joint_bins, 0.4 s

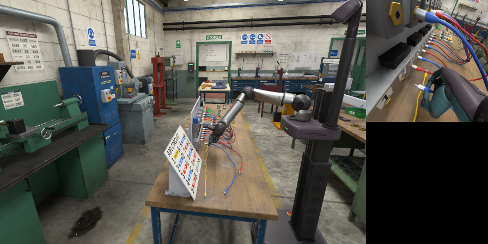R joints 26 84 50 78 68 -76 -16, 654 -77 54, 36 -3 -93, -8 -100 0, 2, tips 18 35 106, 18 58 107, 7 45 62, -10 43 55, -22 42 51. Torso joints 881. Base. Camera 632 1364 709, 14 -94 -31, -99 -15 -2

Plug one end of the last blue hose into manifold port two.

125 130 128 119 130 130 122 0 128 128 128 128 128 128 128 128 128 128 128 128 128 128 128 128 128 128 128
